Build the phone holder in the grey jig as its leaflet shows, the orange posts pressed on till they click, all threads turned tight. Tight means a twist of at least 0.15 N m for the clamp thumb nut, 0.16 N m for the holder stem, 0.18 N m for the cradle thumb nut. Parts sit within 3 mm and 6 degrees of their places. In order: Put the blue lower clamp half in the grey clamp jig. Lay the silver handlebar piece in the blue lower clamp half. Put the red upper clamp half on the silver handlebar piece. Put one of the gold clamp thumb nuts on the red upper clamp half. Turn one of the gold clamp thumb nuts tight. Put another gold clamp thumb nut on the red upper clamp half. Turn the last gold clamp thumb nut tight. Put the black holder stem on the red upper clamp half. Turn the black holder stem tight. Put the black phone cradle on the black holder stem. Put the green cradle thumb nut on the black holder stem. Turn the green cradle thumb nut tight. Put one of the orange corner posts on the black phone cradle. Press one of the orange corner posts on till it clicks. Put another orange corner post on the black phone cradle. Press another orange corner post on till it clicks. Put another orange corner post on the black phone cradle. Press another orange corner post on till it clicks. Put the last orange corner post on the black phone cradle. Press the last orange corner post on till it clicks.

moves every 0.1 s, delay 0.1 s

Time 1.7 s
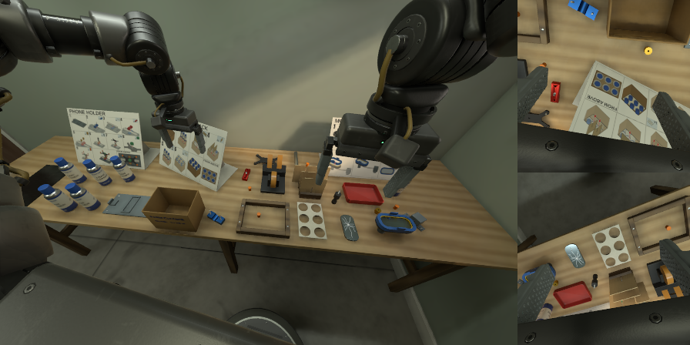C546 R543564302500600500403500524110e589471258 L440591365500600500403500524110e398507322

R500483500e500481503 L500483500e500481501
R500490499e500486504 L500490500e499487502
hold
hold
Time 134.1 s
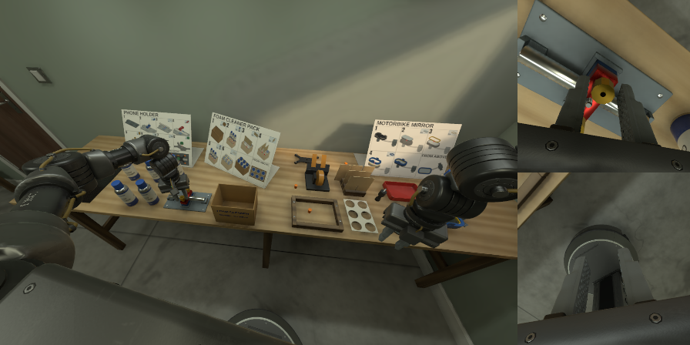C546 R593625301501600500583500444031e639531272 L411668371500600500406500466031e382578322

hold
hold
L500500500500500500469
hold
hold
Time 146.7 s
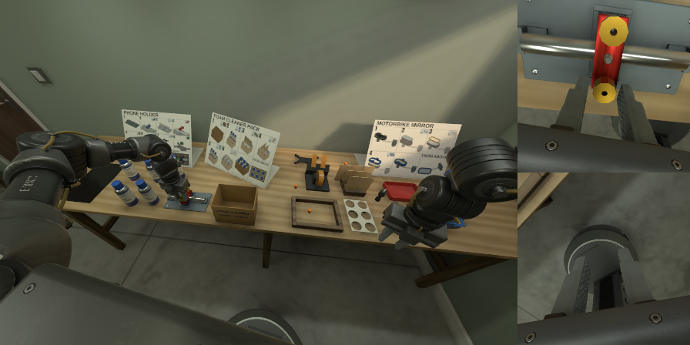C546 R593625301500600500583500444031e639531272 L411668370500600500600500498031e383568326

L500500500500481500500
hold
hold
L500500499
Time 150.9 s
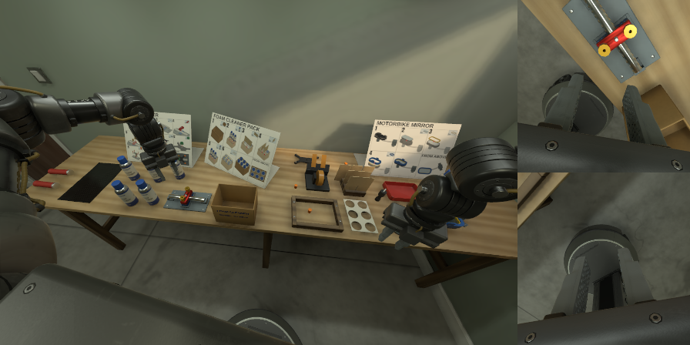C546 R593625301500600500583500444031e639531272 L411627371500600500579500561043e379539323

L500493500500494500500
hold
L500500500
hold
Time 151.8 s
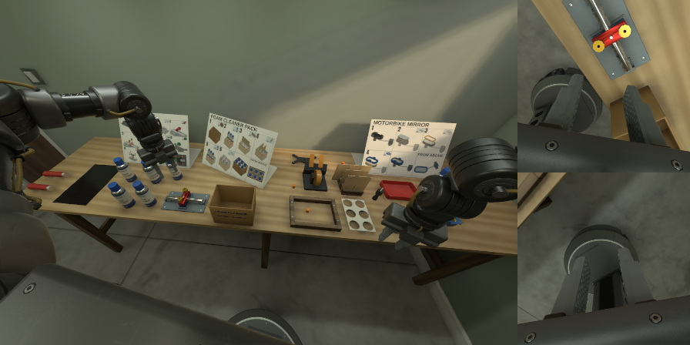C546 R593625301501600500583500444031e640531271 L411626371501600500576499565043e380538324

L502500501 B511500459
L502500501 B512499452
B514499445
L501499500500501500500 B516499439
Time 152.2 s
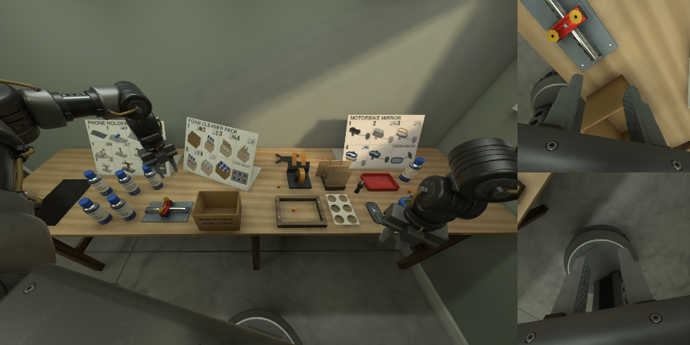C546 R593625301501600500583500444031e641531269 L411626371501600500576500565043e382538326

B517499435
R501500500 B518499430
L501500500 B520499424
R501500499 B520498421
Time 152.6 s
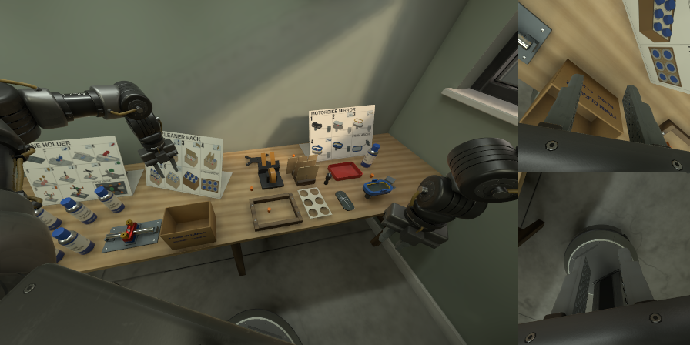C546 R593625301501600500583500444031e642531268 L412626371501600500576500564043e383538327

B521498418
B521498419
B521498420
B522498417
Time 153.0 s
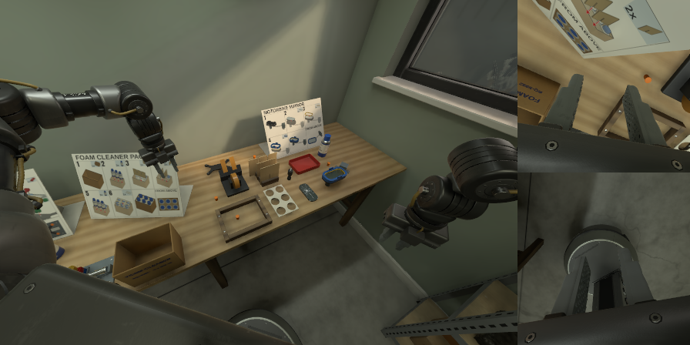C546 R593625301500600500583500444031e641531267 L412626371500600500576500564043e383538327

B522498418
B520498423
B519498425
B519498428
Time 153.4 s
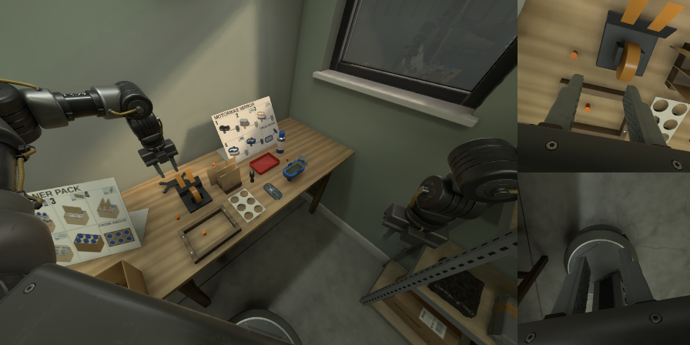C546 R593625301500600500583500444031e641531267 L412626371500600500576500564043e382538327

B518499433
B516499438
B514499443
B513499448
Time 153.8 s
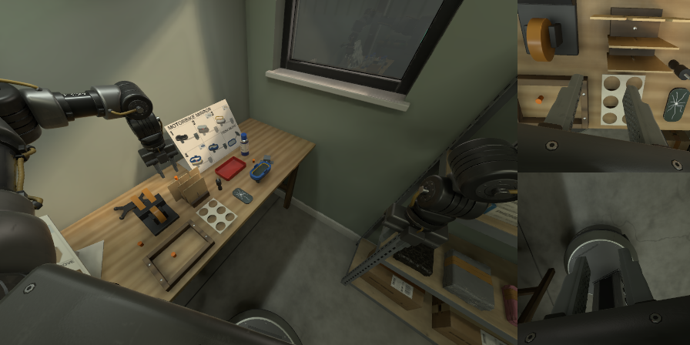C546 R593625301500600500583500444031e641531269 L412626371500600500576500564043e381538326

L499499498 B512499455
R500500500 B509499464
B507499471
B505499480
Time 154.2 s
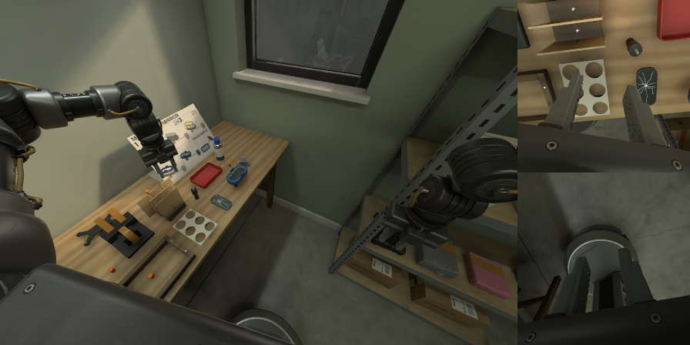C546 R593625301500600500583500444031e640531270 L411626371500600500576500564043e379538324

R498499500 L498500499 B503499488
L498500499500499500500
hold
hold
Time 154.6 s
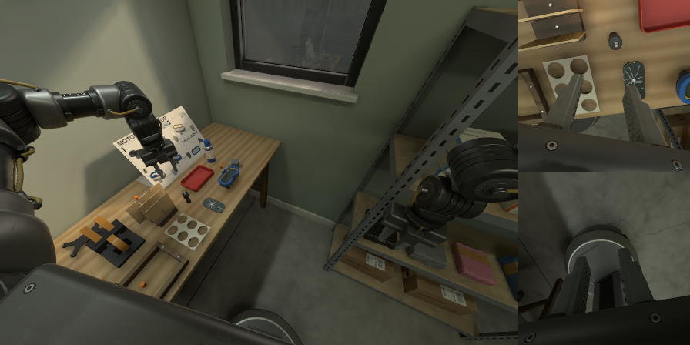C546 R593625301500600500583500444031e639531271 L411626370500600500576500565043e379538322

hold
hold
L501506501500494500500 B500500500
L500513502500486500500
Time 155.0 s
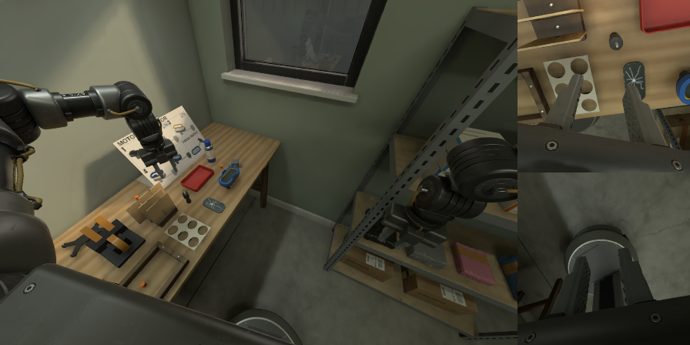C546 R593625301500600500583500444031e639531272 L411626371500600500575500566043e379539323

L500520503500473500500
L501524505500461500500
L502528506500451500500
L503529507500445501500
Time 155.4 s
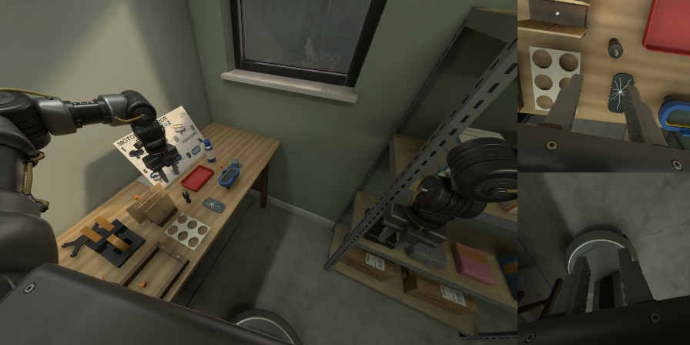C546 R593625301501600500583500444031e639531272 L412635372500600500537500593043e381546325

L502530507500443501500e508519508
L502530507501443500500e507519506
L502528506501447500500
L501525505500454500500
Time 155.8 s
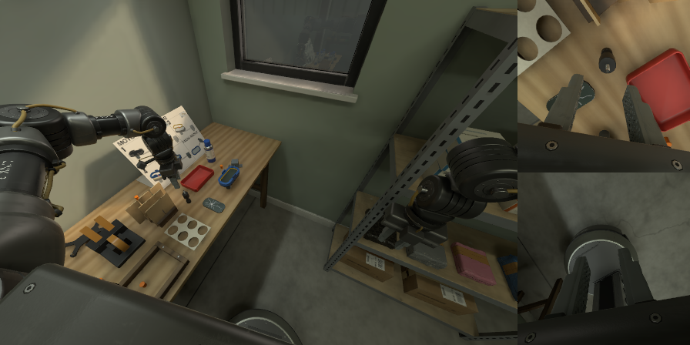C546 R593625301500600500583500444031e639531272 L413648375500600500456500590043e384555328

L501521504500468500500
L501516502500481500500
L501508501501491500500
L500502500
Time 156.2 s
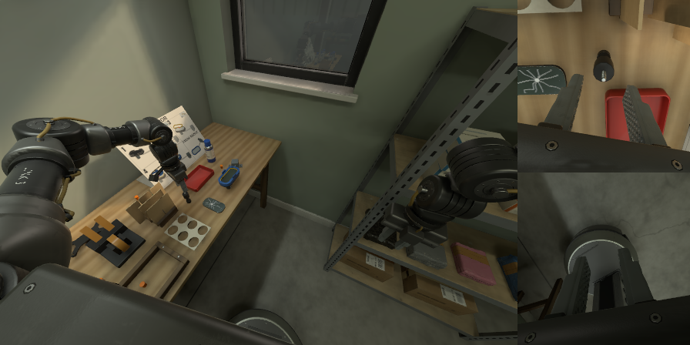C546 R593625301501600500583500444031e639531271 L413657377500600499423500563043e386561329

hold
L500500500500500500500
L500500500
L500501500500498500500
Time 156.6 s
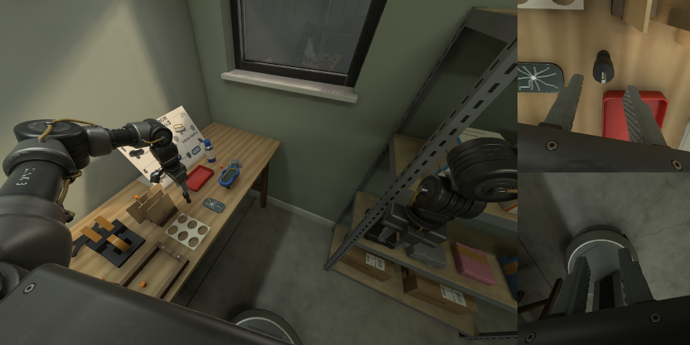C546 R593625301501600500583500444031e639531272 L413657377500600500422500562043e386561329

L499504499500489500500
L499510498499481500500
L499520498499486500500
L500528499
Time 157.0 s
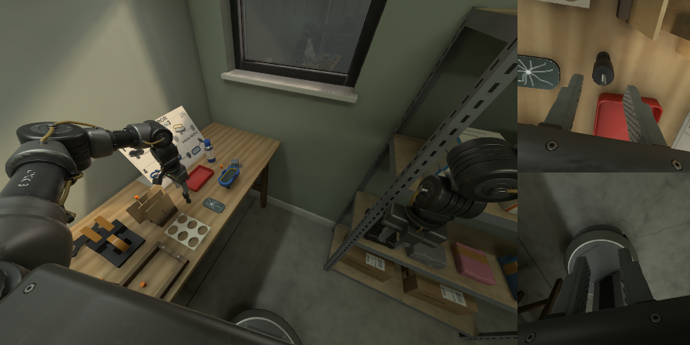C546 R593625301500600500583500444031e639531272 L413660377500600499412500547043e387565329

L500527500
L501521500e507509503
L500511500
hold
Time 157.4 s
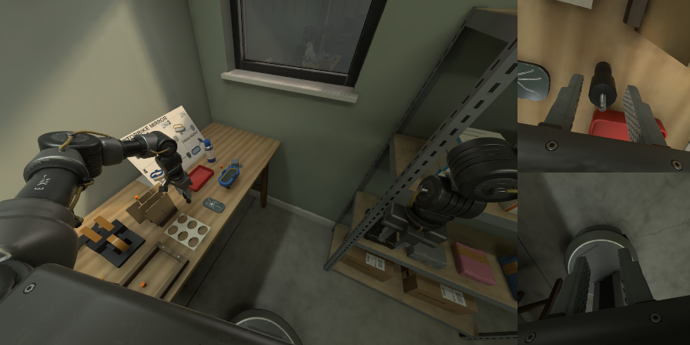C546 R593625301501600500583500444031e639531271 L413670376500600499411500546043e390569330

L500500499
hold
L500500500500500500460
L500500500500500500460
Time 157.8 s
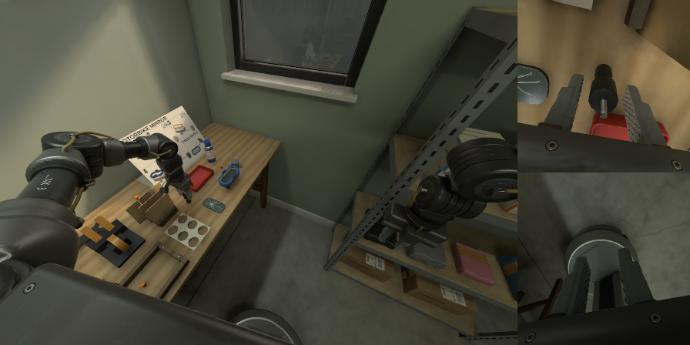C546 R593625301501600500583500444031e639531272 L413671376500600499411500546043e390569330

L500500500500500500460
L500500500500500500462
hold
hold
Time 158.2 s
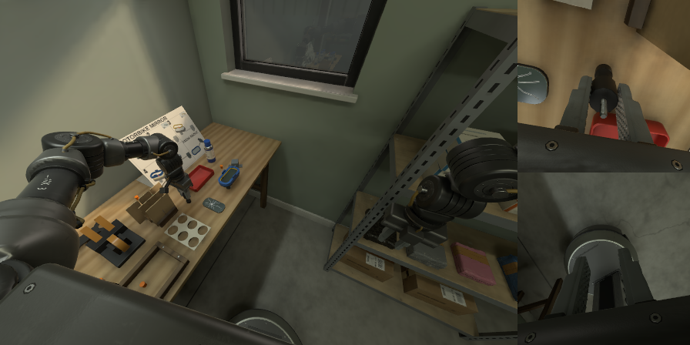C546 R593625301501600500583500444031e639531272 L413671376500600499411500546025e390569330

L500498499
L502488496
L506477492
L512467483
L517459475
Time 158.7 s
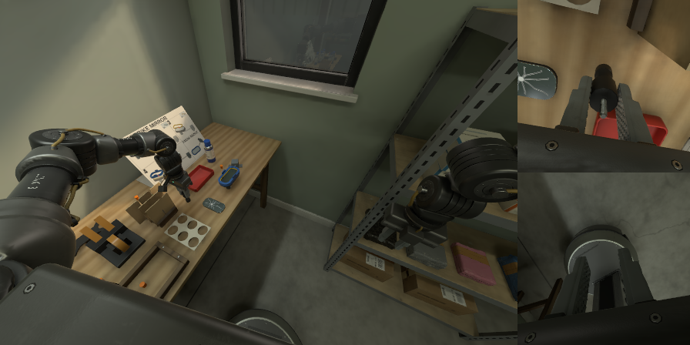C546 R593625301501600500583500444031e639531271 L416662372500600500411500546025e385564328

L521454469
L523453466e489467494
Re500501500 L522454468e495459497
L519458472499500500500e500459498
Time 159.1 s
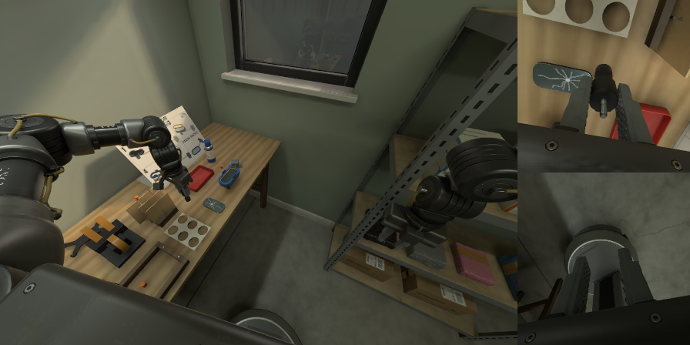C546 R593625301501600500583500444031e639531272 L425643359500600500411500546025e380551325

L514464479e502466498
L508472487e503472498
L503484494
hold
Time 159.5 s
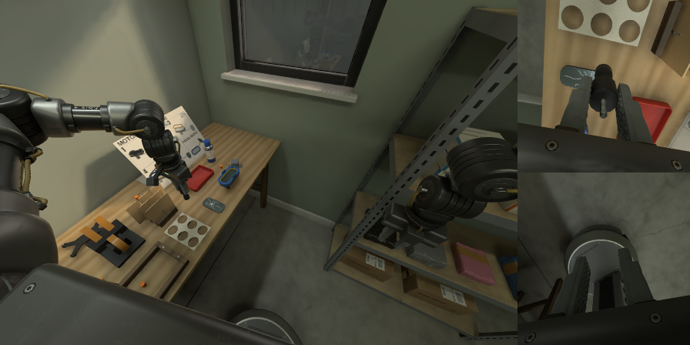C546 R593625301500600500583500444031e639531272 L428630353500600500411500546025e380539324

L500500500
hold
hold
hold
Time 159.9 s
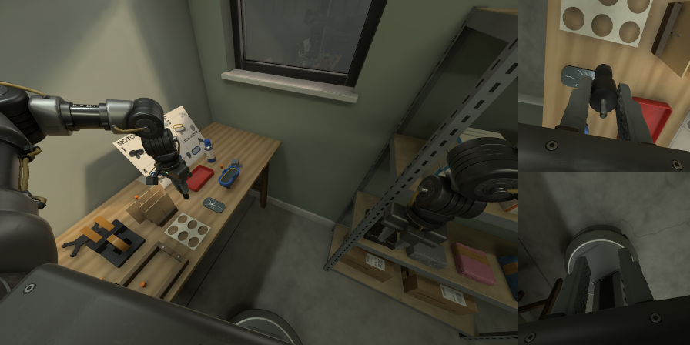C546 R593625301501600500583500444031e639531271 L429630353500600499411500546025e380539324

L501499500
hold
hold
hold
B500500502
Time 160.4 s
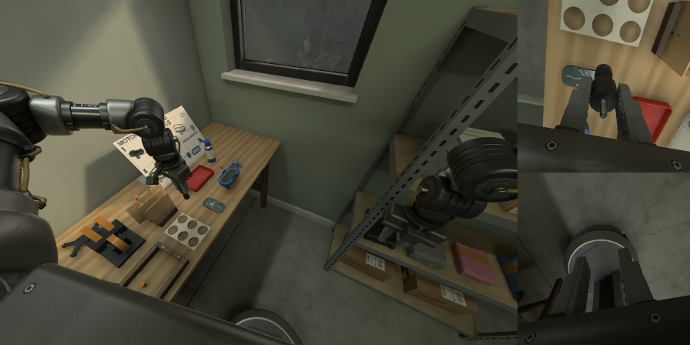C546 R593625301501600500583500444031e639531271 L429630353500600500411500546025e381539324

B500500507
B500500514
B500500522
L498500499 B500500529
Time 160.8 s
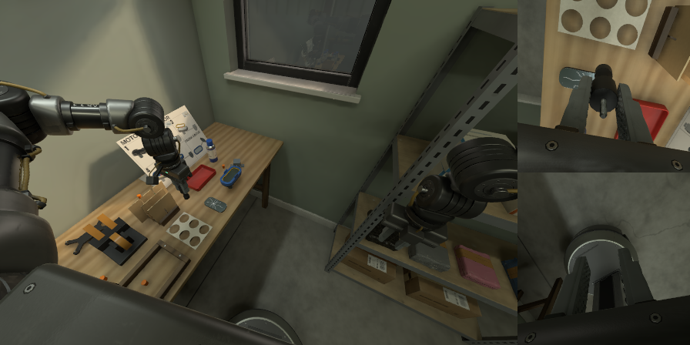C546 R593625301500600500583500444031e638531273 L429630353500600500411500546025e379539323

B500500537
R499500500 B500500543
R499500501 B500500549
B500500556
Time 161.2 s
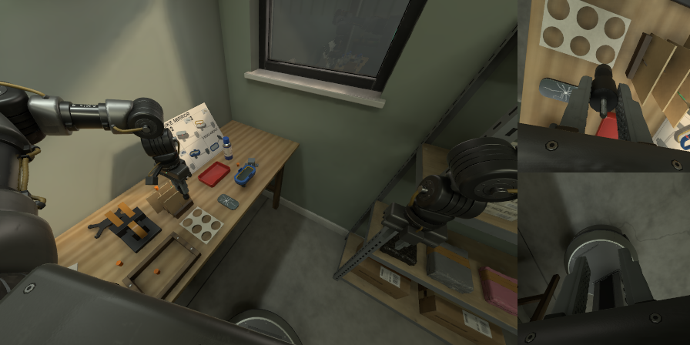C546 R593625301500600500583500444031e638531275 L429630353500600500411500546025e378539321

R499499500 L499500500 B500500562
B500500565
B500500570
B500500574
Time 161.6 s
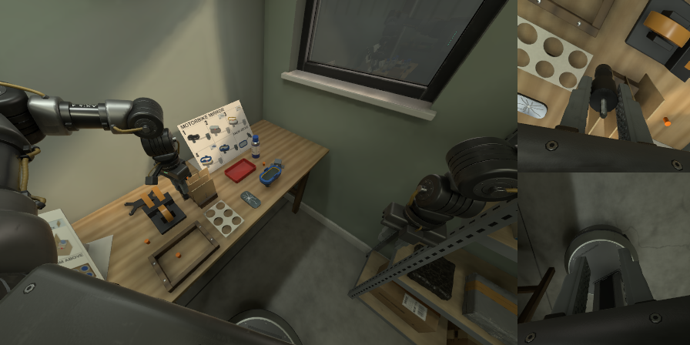C546 R592625301500600500583500444031e638531276 L428630353500600499411500546025e377539320

R500500500 B500500578
L500500499500499500500 B500500581
L499500499 B500500582
B501500583
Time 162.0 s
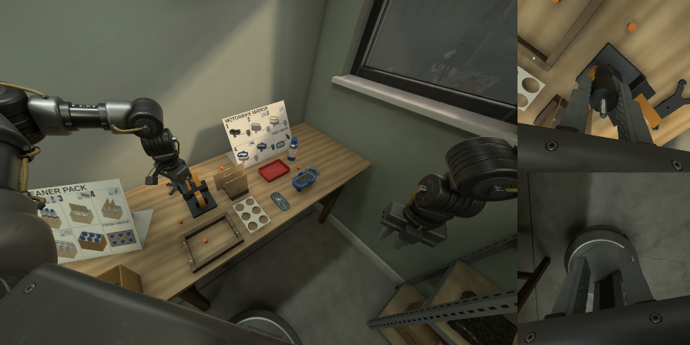C546 R592625302500600500583500444031e637531276 L428630353500600499411500545025e377539320

B501500584
B500500585
B500500583
B500500582
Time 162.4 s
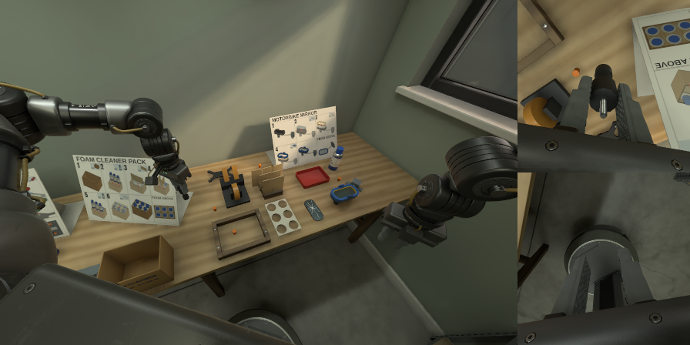C546 R592625301500600500583500444031e637531276 L428630352500600499411500545025e377539320

B500500580
B500500575
B500500574
B500500570
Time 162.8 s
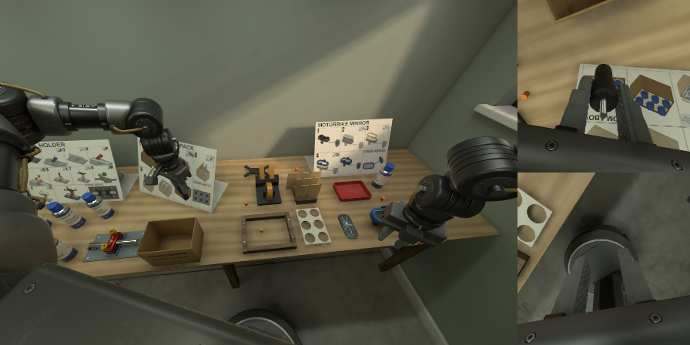C546 R592625302501600500583500444031e638531276 L428630353500600499411500545025e377539320

B500500565
B500500560
L501499500 B500500553
R501500499 B500500547
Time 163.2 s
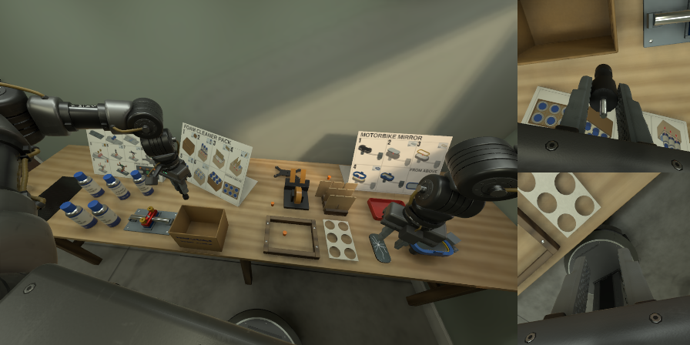C546 R593625302501600500583499444031e638531275 L428630353500600499411500545025e378539321

B500500541
B500500535
L501500500 B500500527
L501500500500501500500 B500500520
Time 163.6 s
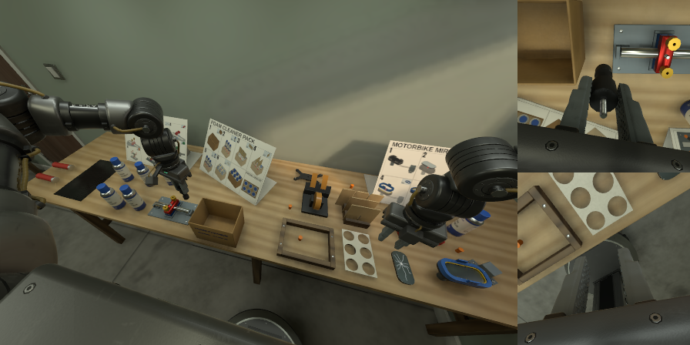C546 R593625301501600500583500444031e639531273 L429630353500600500411500545025e379539323

R501500499 B500500512
L502499500
hold
hold
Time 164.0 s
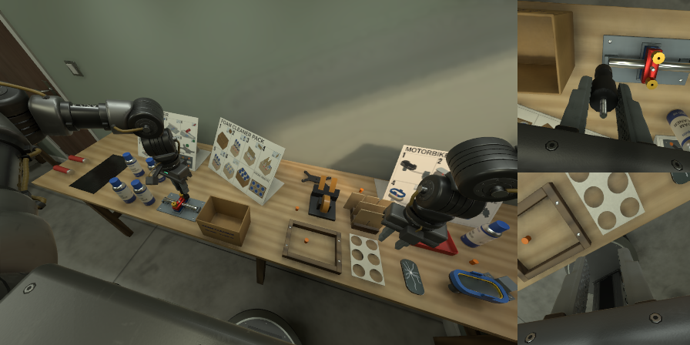C546 R593625301501600500583500444031e639531272 L429630353500600500411500546025e381539324

hold
L499500500
hold
hold
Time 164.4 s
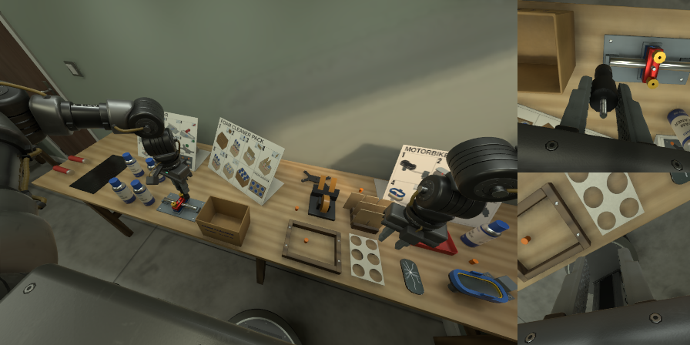C546 R593625301501600500583500444031e639531272 L429630353500600499411500546025e381539324

hold
L495506504500494500500
L487513509500487500500
L476519517500476500500
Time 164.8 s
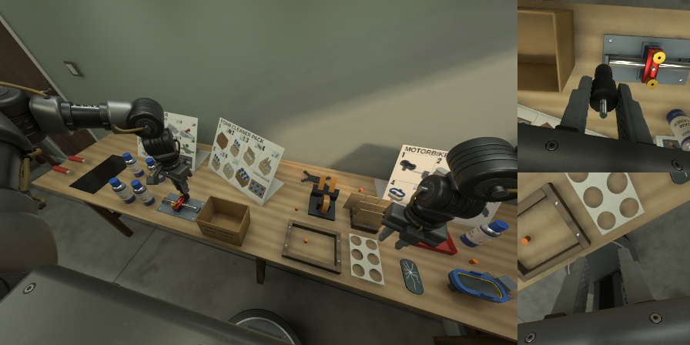C546 R593625301500600500583500444031e639531272 L427632354500600499409500540025e379541324

L466523524501466500500
L461526528501461500500
L462527527501461500500e497514499
L473526520501471501500e503513503
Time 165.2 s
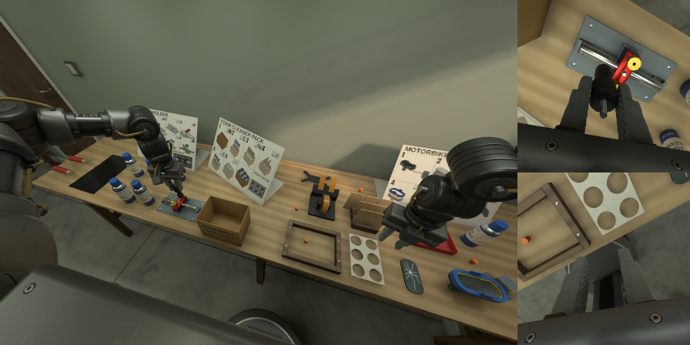C546 R593625301501600500583500444031e640531272 L413642364501600499400500491025e377548323

L484524513501482501500
L493520506501491500500
L498514502
L499509499
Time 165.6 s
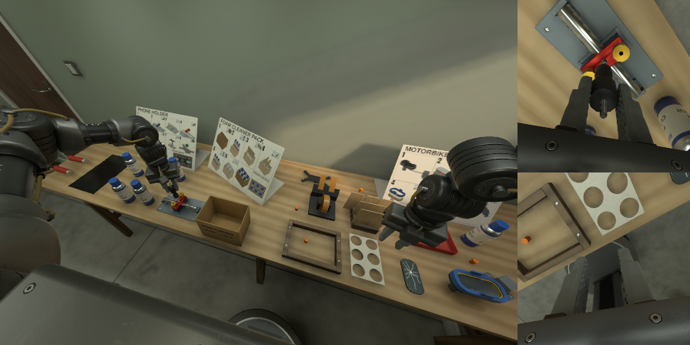C546 R593625301500600500583500444031e639531271 L406652369500600500405500468025e378553324

hold
hold
L501499500
L501500500
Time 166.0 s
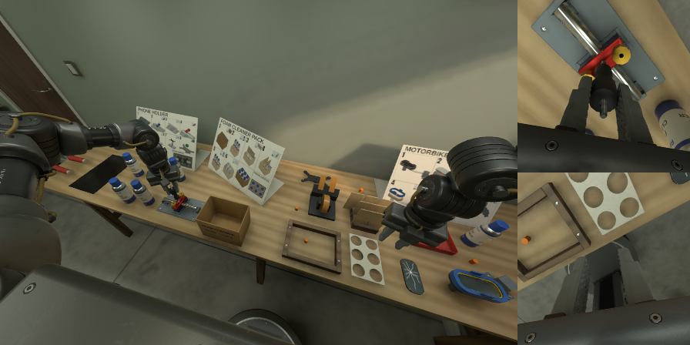C546 R593625301501600500583500444031e639531272 L406653369500600500405500468025e378554324

L501503499
L501507498499500501500
L501510498
L501510499
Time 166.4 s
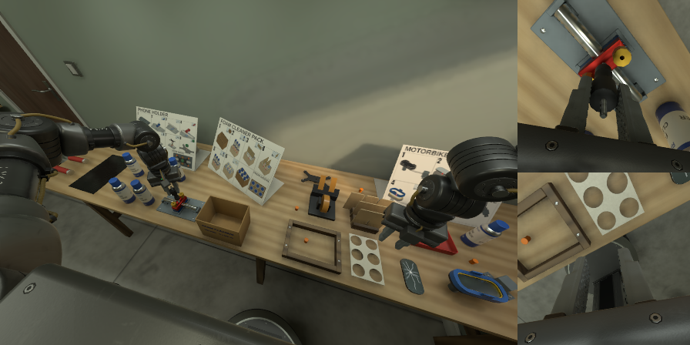C546 R593625301501600500583500444031e639531272 L407655369499600499405499468025e380555325

L501508500
L500505500
L500502500
hold
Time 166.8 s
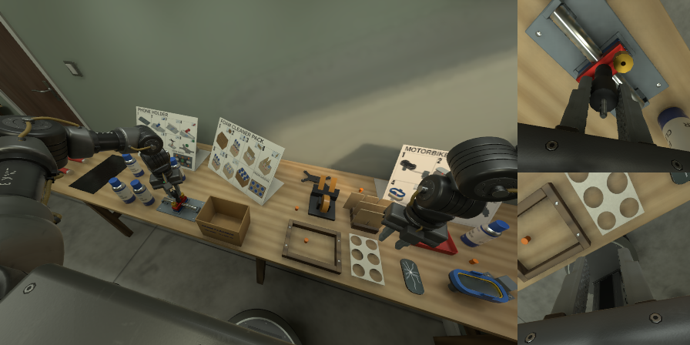C546 R593625301501600500583500444031e639531272 L407659369500600499405499468025e380557325

hold
hold
hold
L500501500500524500500
L500501500500548500500e503493504
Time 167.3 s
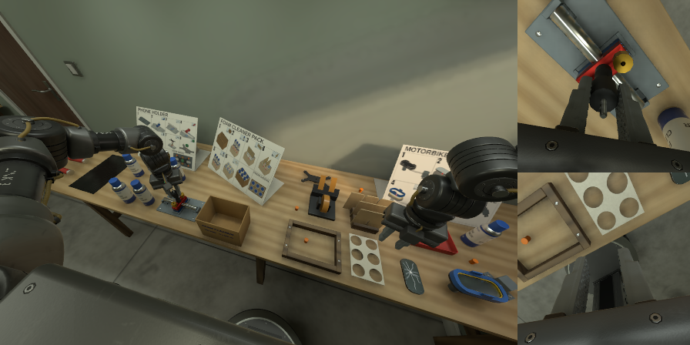C546 R593625301501600500583500444031e639531272 L407659369500600500404500472025e380556325

L500501500500557500500e502496502
L500501500500558500500
L500501500500558499500e499500499
L501501500500559499500
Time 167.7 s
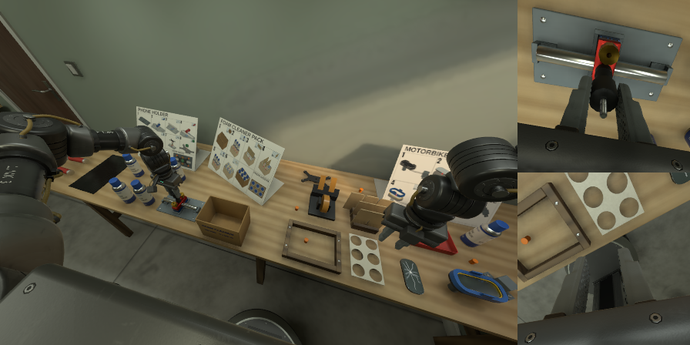C546 R593625301501600500583500444031e639531272 L407659369499600500422500562025e380555326

L501501500500558499500e500500500
L501501500500558499500e499501500
L501501500499558499500e499504500
L501501500499557499500
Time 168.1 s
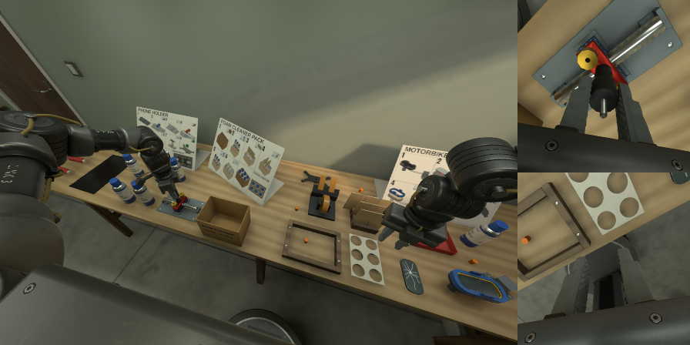C546 R593625301501600500583500444031e639532272 L406659369499600500486500599025e381555326

L501501499500558499500
L501501499500558499500e499501499
L501501499499557499500
L501501499499557499500e499503499
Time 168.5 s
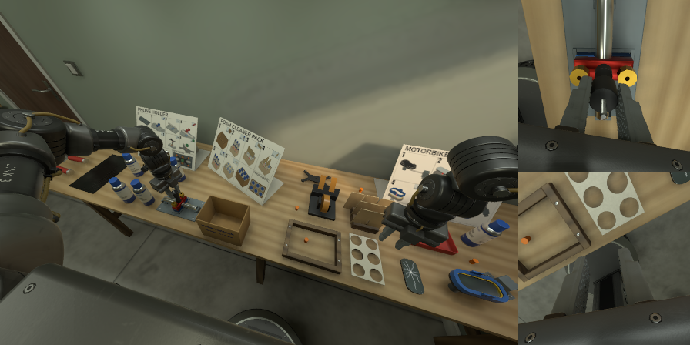C546 R593626301501600500583500444031e639532272 L407660369499600500566500575025e381555326

L501501499499558500500
L501501499499558500500e500503501
L501501499499558499500
L500501499498558499500e501502501
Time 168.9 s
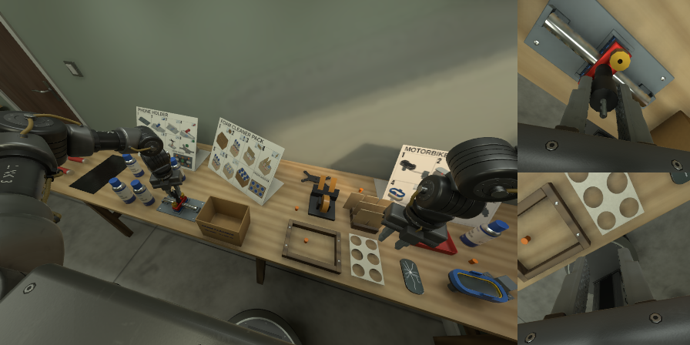C546 R593625301500600500583500444031e639531272 L407659369499600501600501497025e380555326

L500501499499558500500
L500501499499558500500e501501501
L500501499499557500500
L500501499499557500500e500503501
